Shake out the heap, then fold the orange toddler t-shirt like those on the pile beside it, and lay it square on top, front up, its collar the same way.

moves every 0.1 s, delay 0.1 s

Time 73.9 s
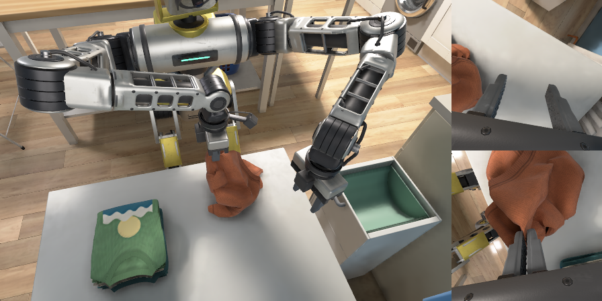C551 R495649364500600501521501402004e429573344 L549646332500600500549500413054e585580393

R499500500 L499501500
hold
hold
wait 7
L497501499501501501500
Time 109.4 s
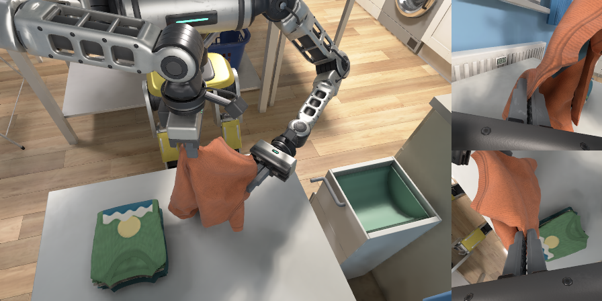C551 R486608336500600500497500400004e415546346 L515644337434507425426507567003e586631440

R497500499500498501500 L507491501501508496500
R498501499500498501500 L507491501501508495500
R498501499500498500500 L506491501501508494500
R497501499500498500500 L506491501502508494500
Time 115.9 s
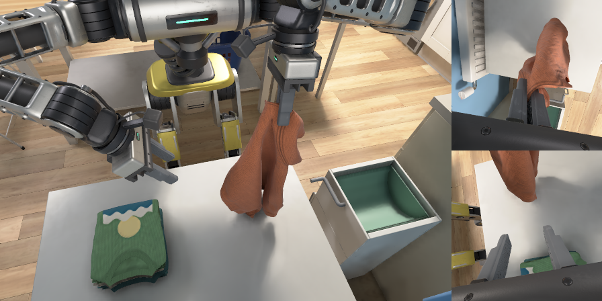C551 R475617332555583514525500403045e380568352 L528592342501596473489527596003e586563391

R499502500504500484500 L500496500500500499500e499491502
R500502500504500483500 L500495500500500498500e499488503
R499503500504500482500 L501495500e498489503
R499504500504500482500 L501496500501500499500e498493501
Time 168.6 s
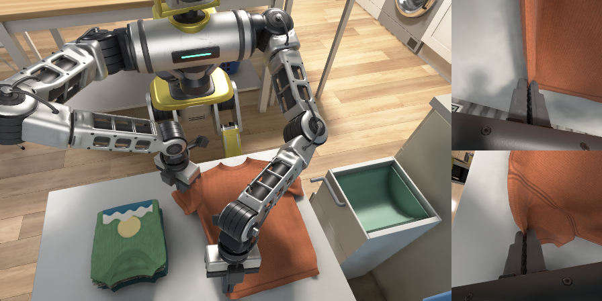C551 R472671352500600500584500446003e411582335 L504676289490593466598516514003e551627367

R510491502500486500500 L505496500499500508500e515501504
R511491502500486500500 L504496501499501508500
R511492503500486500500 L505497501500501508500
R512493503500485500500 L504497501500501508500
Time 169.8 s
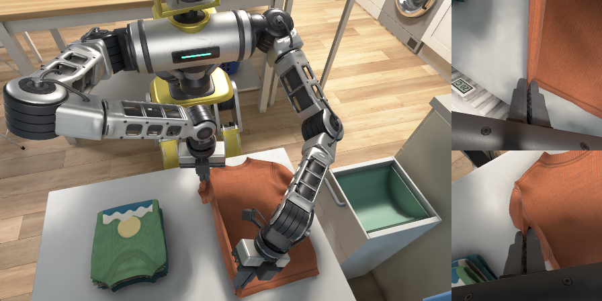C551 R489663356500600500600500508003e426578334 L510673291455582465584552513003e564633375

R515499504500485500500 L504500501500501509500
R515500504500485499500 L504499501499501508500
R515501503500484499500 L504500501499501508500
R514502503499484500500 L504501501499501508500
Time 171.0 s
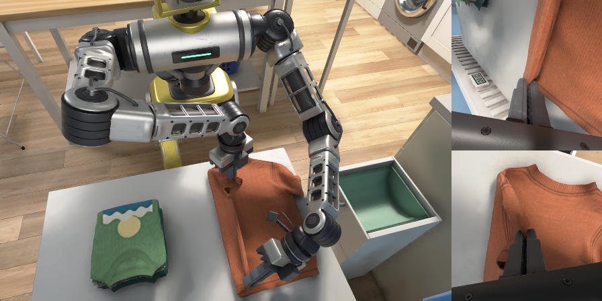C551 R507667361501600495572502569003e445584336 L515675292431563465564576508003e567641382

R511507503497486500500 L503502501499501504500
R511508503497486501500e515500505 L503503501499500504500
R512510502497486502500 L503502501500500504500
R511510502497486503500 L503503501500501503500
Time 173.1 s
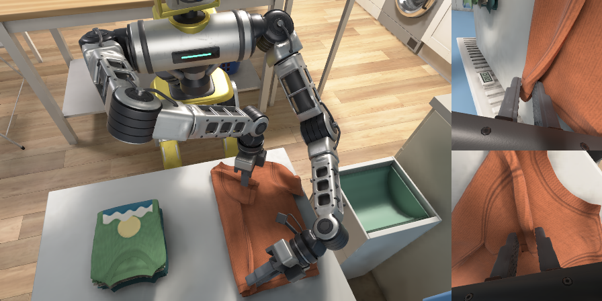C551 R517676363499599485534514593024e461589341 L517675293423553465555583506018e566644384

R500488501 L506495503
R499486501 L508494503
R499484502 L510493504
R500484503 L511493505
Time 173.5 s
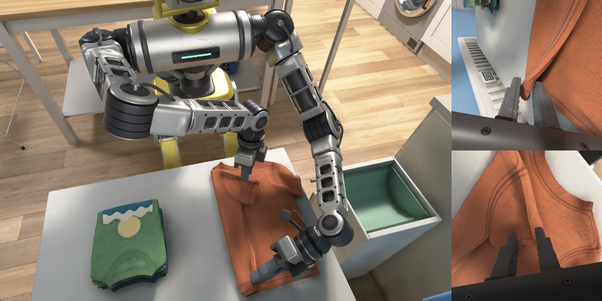C551 R517671364499599485534514593024e460586341 L520673294423553465555583506018e568643385

R501487502 L511494505
R501491502 L511494504
R502495502 L510495504501500499500
R503498503 L512496504501500497500
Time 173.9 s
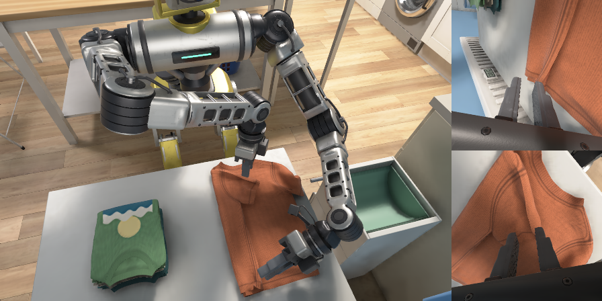C551 R518666364499599485534514593024e459583342 L525670296423553465555583506018e572643387

R505499503500501498500 L512496504501500494500
R506499503501503497503 L513496504501499492503
R508499504502503497500 L514497505502499490500
R510499505502503496500 L515497505502499489503
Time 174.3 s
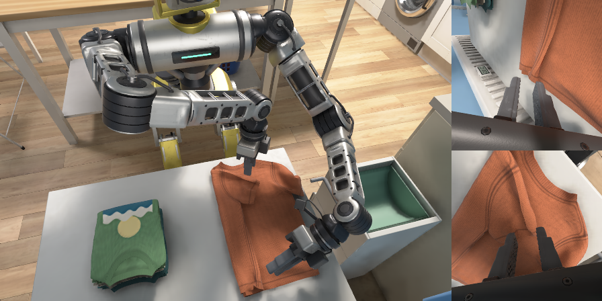C551 R520665366501599486537512592027e460583342 L530669298429561465562578508021e576641388

R512499505502504496500 L516497504502498487500e513486501
R513499505502504496503 L517498505503498485500
R514500506503504495500 L518497505503498484500
R514500506503504494500 L517497505503498483504
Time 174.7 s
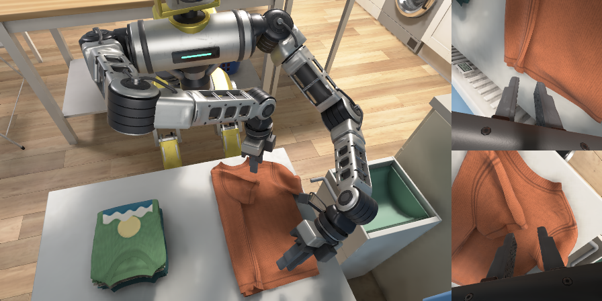C551 R525665368506599489542507590030e462584343 L537668300443575466576563513022e581635389

R514499506503505494500 L517498505503498482500
R514499506503505495504 L517498505503498482500
R514500505503504495500 L518498505503498483500
R514500505503504495500 L517497505503498483503
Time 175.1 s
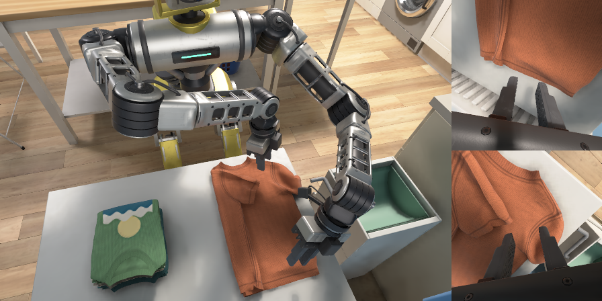C551 R531665371513599493549499587034e463586343 L544667302466589469590541518026e584630388

R514499506503504495500 L516497504503498483500
R513499505503504495503 L514497504503498484500
R512500504503504495500 L513498504503498486500
R510500504502504496500 L511498503502498487500
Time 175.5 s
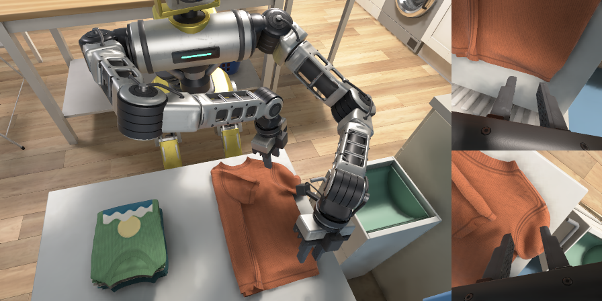C551 R537665373520598497553492584037e464588343 L551665304489595472596518522029e584625386

R509500503502503497500 L510498502501498489500
R507499503502502497500 L508498502501499491503
R505500502 L505499502501499494500
R503500501501501499500 L503500502501500496500
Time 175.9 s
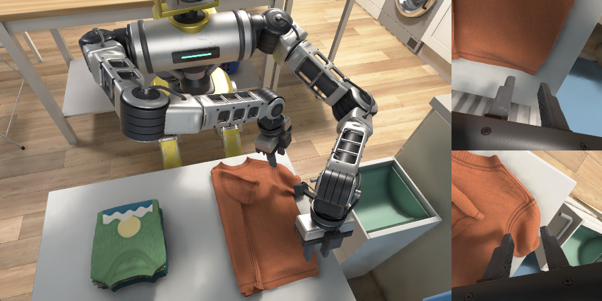C551 R540664374525597499556487582037e465590344 L555664305504596474597502524032e584623384

hold
hold
hold
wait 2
R502501500499503500500 L500501499501500500500
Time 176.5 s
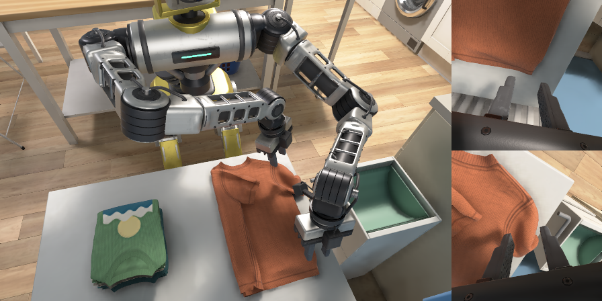C551 R541664375525597499557486581037e465590344 L556665306506597475597500524032e583622384

R504502499499506501503 L501504499501501500500
R506504498499510501500 L502507499502502500500
R509505497499514501500 L503509500503503501500
R511507497498517501500 L503511499503504501500
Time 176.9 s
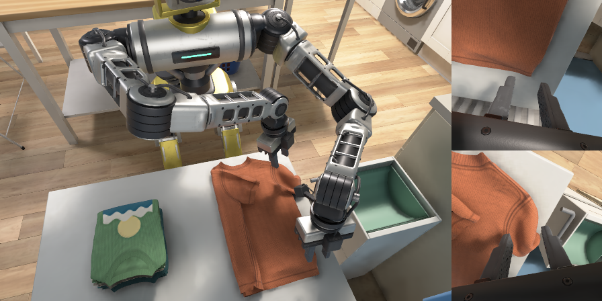C551 R543666374524597495566488574040e468590345 L556667305506597477597499522032e583622383

R511508497498519501500 L504512499503504501500
R511509497498518501500e515508511 L503513499503504500500
R510509498498516500500e509528505 L503513499503504500503
R508509499498512500500e504541502 L502512499e498502499
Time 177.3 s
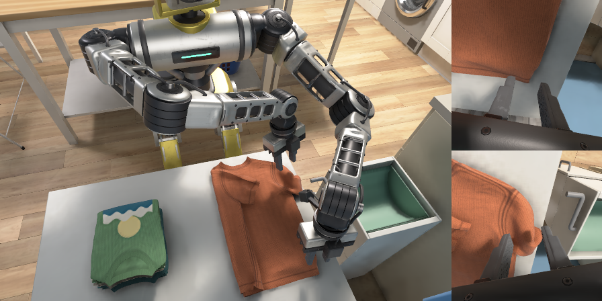C551 R547669373520597487583491555040e474592350 L558672305504598481599500516032e582624383

R505509498499508500500e500540502 L501511499501501500500e499501499
R502509499499504500500e500526502 L501509500
R500511500e498517501 L501509500
R500512500e499511501 L500509500
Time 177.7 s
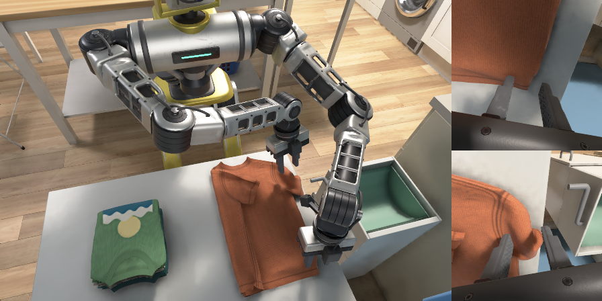C551 R549673372518597483588491546040e475607351 L558676305503598483599500515035e581624382

R500513499e498512501 L499509500
R500512500 L500509500
R500511500 L501507500
R501508501 L500505500
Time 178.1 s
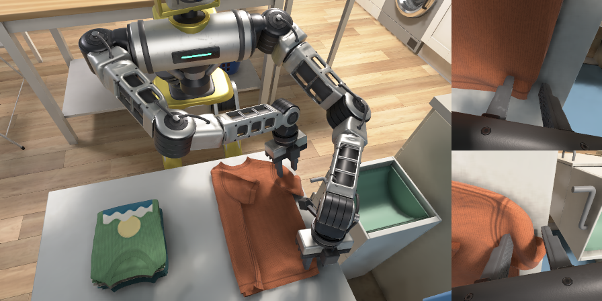C551 R549678372518597483588492546040e475612352 L558680305503598482599500515035e580626382

R500506500 L500504500
R500503500
hold
hold
R500501500e498506500
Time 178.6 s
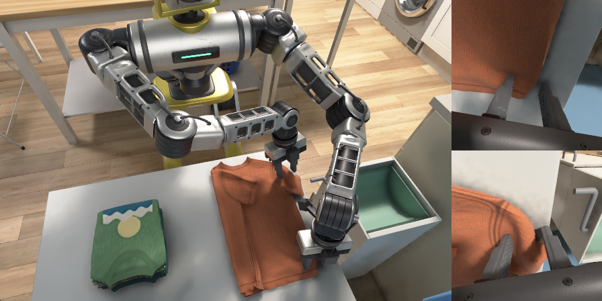C551 R549680372518597483588491547040e475613352 L558681305503598482599500515035e580626383

R500502499500500500493e498505500 L500503500501501500493
R499502499 L499503500
R498502499500500500487 L499503500500500500494
R497502499 L498503500
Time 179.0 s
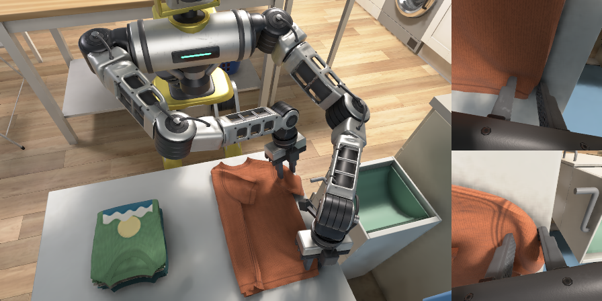C551 R549680372518597483588492546033e475614352 L558681304502598483599500514028e580626382

R497502498500500500491 L498503500500500499492
R497502498 L497503500
R497501498501500500494 L498503500501500500496
R497501498 L497503500
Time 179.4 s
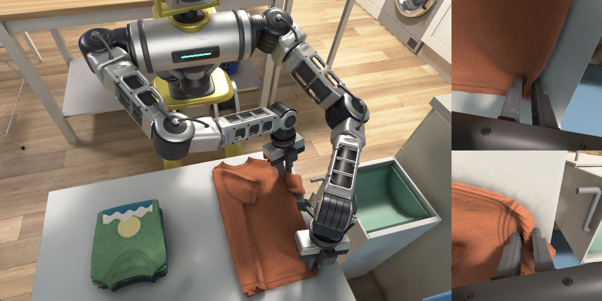C551 R548681372518597483588492547015e474614351 L557681304503598482599500514014e580626382

R498501498500500500497 L497503500500500500496
R498501499 L497503500
R497501498 L498503500500500500504
L498503500
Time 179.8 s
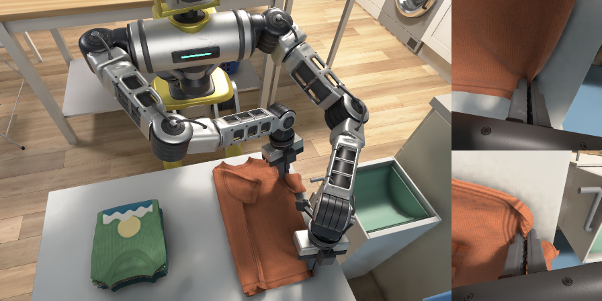C551 R547681371518597483588492547004e473614350 L556681304502598482599500514003e579626382

hold
hold
L499503500501500500495
hold
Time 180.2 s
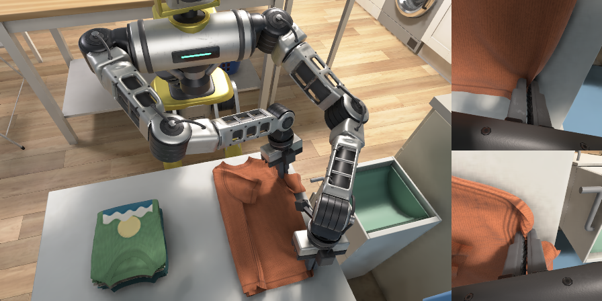C551 R546681371518597483588492547004e472614350 L556681304502598482599500514004e579626382

hold
L499503501
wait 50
R500499500 L500502500500500498500
R499497500501501499500 L500500500500500497500
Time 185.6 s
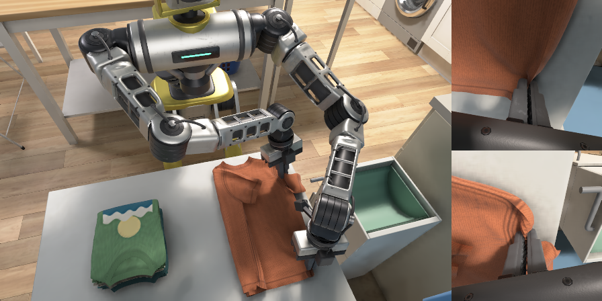C551 R546681371518597483588492547004e472614350 L556681304502598483599500514002e579626382

R499494500 L499497500501499496500
R499492499502501498500 L499495500501498495500
R499491500502501498500 L500493500500498494500
R498491500502502498500 L499493500500499494500
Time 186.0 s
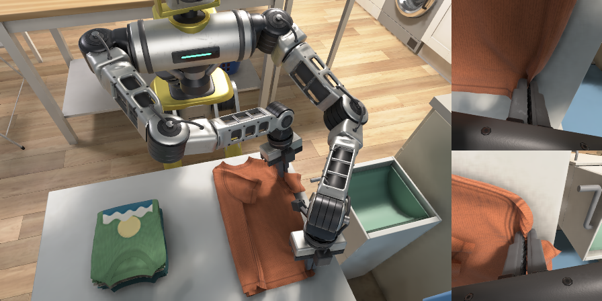C551 R546678371520597484589489545004e471613349 L555680304508598484599495516002e578626380

R497492500502502497500 L499494500500499494500
R497492500502502497500 L498495499500499494500
R496492499502503496500 L498495499500499494500
R495492499502503496500 L498495499500499494500
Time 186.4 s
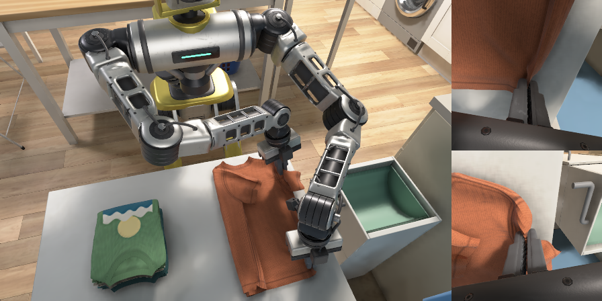C551 R545675371523596487589485543004e468612346 L555677304517597484597486518002e576624378

R494493499503503495500 L497496499500498493500
R494493498503504495500 L497496499499498493500
R494494498503504495500 L496497500499498493500
R494495499503503494500 L496497499499499493500
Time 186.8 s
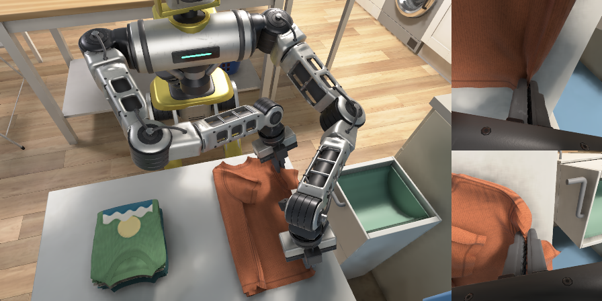C551 R542672370529595489590477537004e463612343 L554675304526595484595477520002e574623376

R493496499503503494500 L496498499499499492500
R493497498503503495500 L497498499499498493500
R493499498503503495500 L497499499499498493500
R493500498503503494500 L497499499499498492500
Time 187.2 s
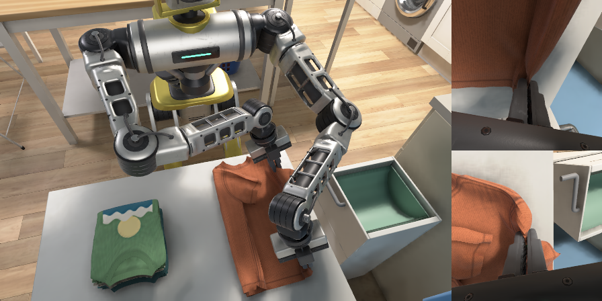C551 R540670369536593492589468532004e456613340 L552674303537592483592467522002e571623374

R493500498503503494500 L495499499498498492500
R493500498503503494500 L496500500498498492500
R493500499503503493500 L496501499498498492500
R492500498503503493500 L496500499498498492500
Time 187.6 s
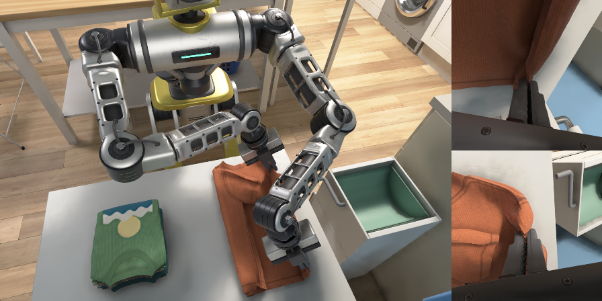C551 R537669369544590494587459526004e449616337 L551674303547586482587458526002e566623371

R492500498503503494500 L495499499498498492500
R493500498503503494500 L496500499498498492500
R493500499503503494500 L496501499499499492500
R493500498503502494500 L496500499499499493500
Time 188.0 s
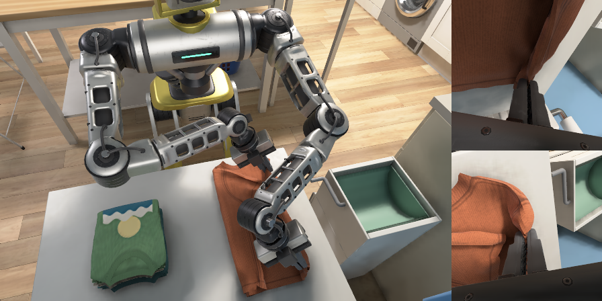C551 R533669368552585496584450520004e441619336 L549674303558580482581449530002e562623369

R493501498504502494500 L496500499499499493500
R493501498504502494500 L496501499499499492500
R493503498503502494500 L496503499500500492500
R493504499503502494500 L495503499500500492500
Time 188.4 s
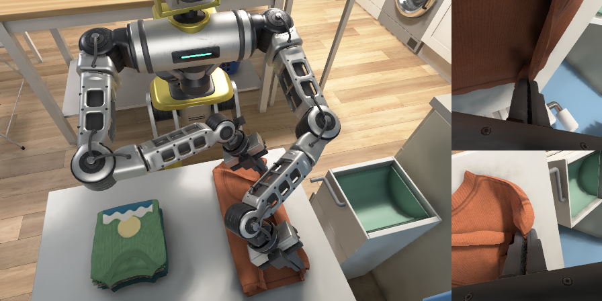C551 R530670367559580499580441514004e433623336 L547674302566573481574440531002e556624367

R493505499504503493500 L495503499500499492500
R493505498504502493500 L496503499499499492500
R494506498504502494500 L496503499499499493500
R494505499503502495500 L496503499500500494500
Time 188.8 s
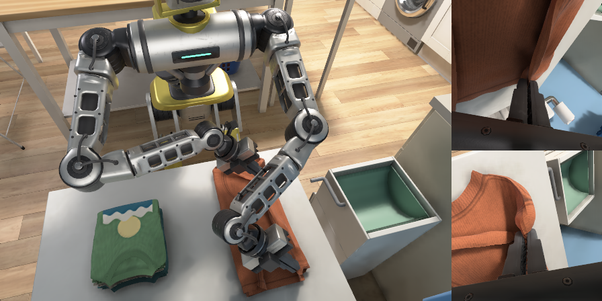C551 R527671366567574501574433508004e424628337 L545675301575564482566432532002e549625366

R494505499503502495500 L496503500500500494500
R495504499502501496500 L497502500500499495500
R497503499502501497500 L498502500500499496500
R499502500
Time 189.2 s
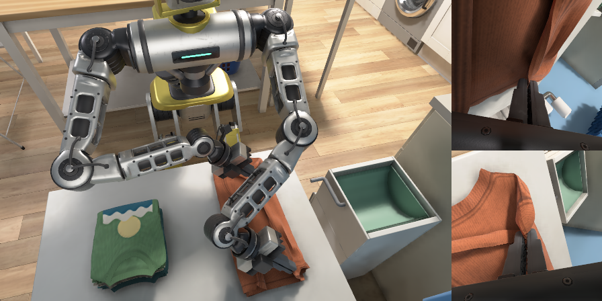C551 R525674366572569502569428504004e418632339 L544676301580558482560427533002e544626365

L499501500
R500500500
hold
hold
hold
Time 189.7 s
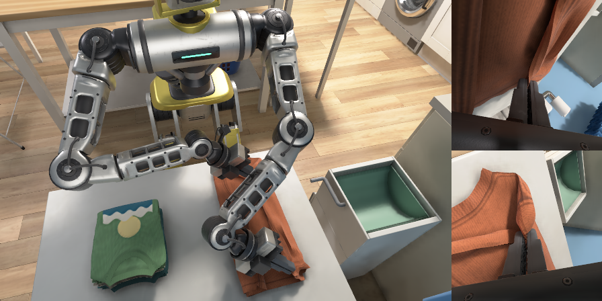C551 R525674366573568502568427503004e417632340 L543677301581556483559426533002e542626365

R499500499500500499500 L500500500
R498501499 L499500500499500499500
R498501499501500499500 L498500499
R497501499501500498500 L497501499
R496501499501501498500 L497501499
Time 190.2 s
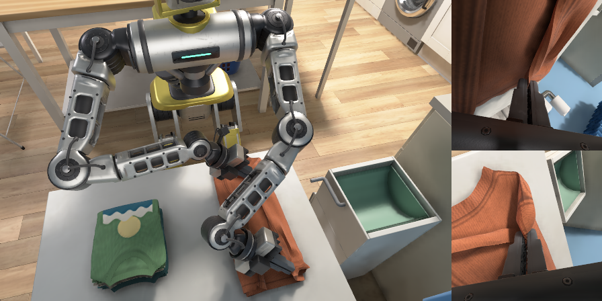C551 R524674365574568503568426502004e416633340 L543677301581556482558426534002e542627365

R496501499501501498500 L496501499499501500500
R497500499501500498500 L496500499
R496500498501500498500 L497501499499501499500
R496501499502500498500 L497501499
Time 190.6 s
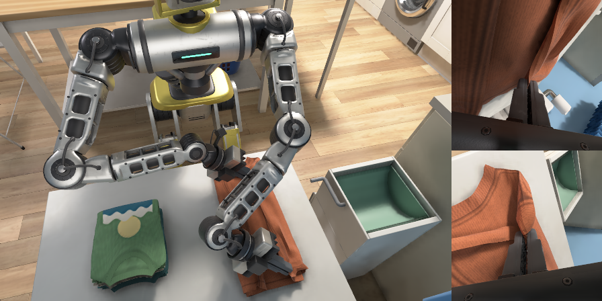C551 R523675365576565503565424501004e412633341 L542677301581555481558426534002e541627365

R497501499 L497501500
R497501499501501499500 L498500500499500500500
R498500499 L498500500
R499500500500500499500
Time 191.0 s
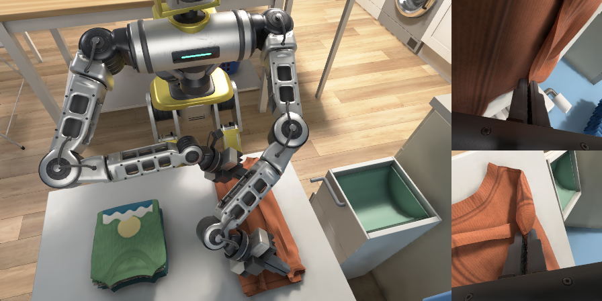C551 R521675364577564504564423499004e410634342 L540678300581555480558426534002e539627365

hold
hold
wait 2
L501500500500500500510
R501500500 L501500500500500500504
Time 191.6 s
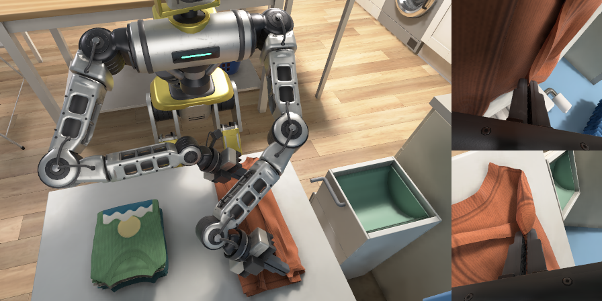C551 R521675364578563504563422499004e409634342 L540678300581555480558426534002e539627365

R502499500500500500506 L501499500
R502498499 L501499500
R502498499500500500507 L502498501500500500511
R502498500
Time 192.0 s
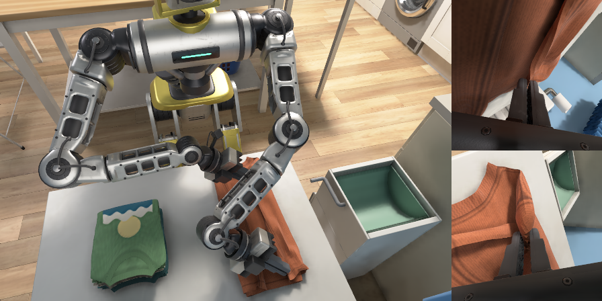C551 R521674364578563504563422499010e410634342 L540677300581555480558426534003e540627365

R502498500500500500503 L501498501e503496498
R501497500 L501498501
R500496500 L500497501
R500495500 L498497501
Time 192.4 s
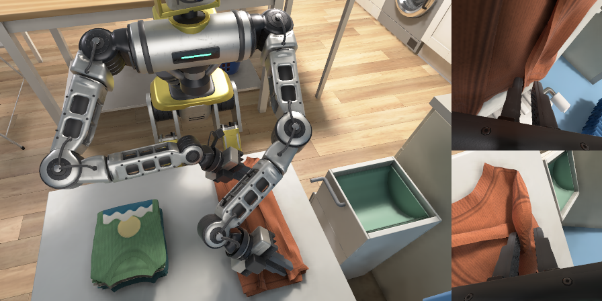C551 R522674364577563504563423499020e410634342 L541676301581555480558426534014e541626364

R498494500 L497496500500500500503
R496493500 L495495500
R494492499 L493493501
R494491499 L492492501
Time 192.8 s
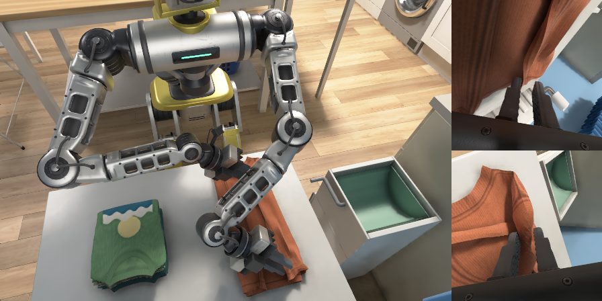C551 R521671364578563504563422499020e410632341 L540675301581555480558426534017e541625364

R493491500 L492492501
R493491500 L492492502
R493491500 L494492502
R493492500 L496491503
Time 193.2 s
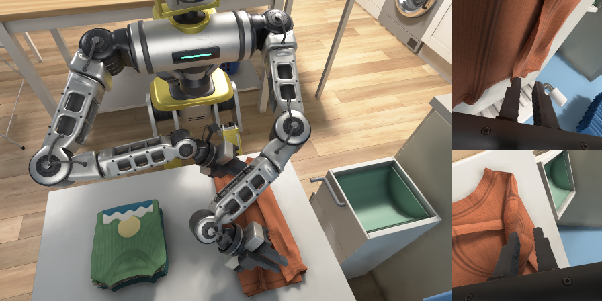C551 R518667364577563504563422499020e407630341 L536671302581555480558426534017e540624364

R492493500501501500500 L497491503
R492493500501501501500 L499491504501501502500
R492494500502502502503 L501491505503502504500
R491494500504503504500 L501491506504503506500
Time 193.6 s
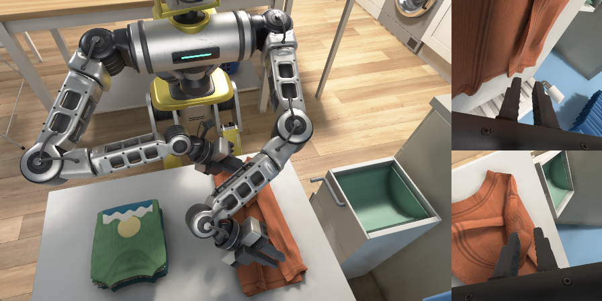C551 R515664364577563504564423497020e404627341 L535668303581556479559427533017e542622363

R490495501506505505500 L501491507506503507504
R490495500507506506500 L502491508507504509500
R490495501508507507504 L503491509508506511505e525490503
R489495501509508508500 L503490510509508513500e528485503
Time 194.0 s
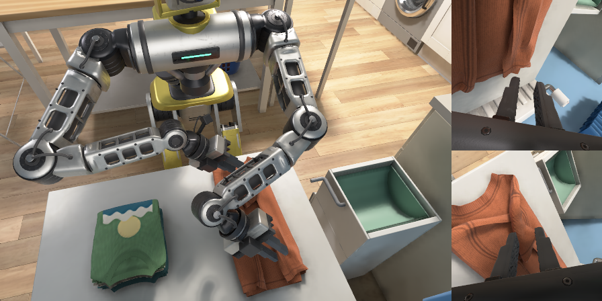C551 R511662364573568504568428487023e402625340 L535664306573566480568431525021e549620364

R488496501509509508500e501489496 L503490510509509513503e529481505
R488496501509509509500 L503491510509509513500e529478506
R489496501509510509505 L503492511508509514503e528476507
R490497502509510509500 L502492512508510514500e527479509
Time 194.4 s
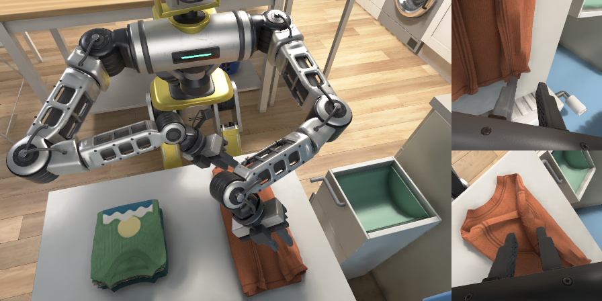C551 R506660364564576505574440470027e402620338 L537660310556580481582444507027e562613366

R490498501509511508500 L502493513508511513500e525488511
R490498501508511508500 L502494513507511512500e524495513
R491498501507510507504 L503496513506511511504
R493499502507509506500 L502497512506511509500
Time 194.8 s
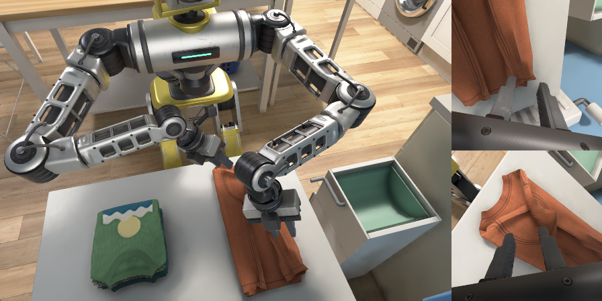C551 R501658365555583505574454451032e403618337 L537657316537592483591461488030e573607371

R493500503506509506500 L501499514505511508500
R494500502506509505500 L501501515505511507500
R494499503505509505500 L502501517504511506503
R494500502505510505500 L501501519504512506500
